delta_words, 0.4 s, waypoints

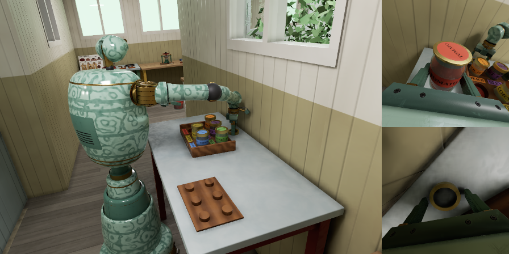R 231 643 1402, 0 100 0, -21 0 -98, 88. L -117 493 1574, 91 34 23, 24 0 -97, 67. Base. Camera 662, -2 40 92, 100 6 0

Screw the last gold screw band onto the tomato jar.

R right 1 down 3 tipaway 0 L left 1 up 1 tipaway 0 close 12 B500500500
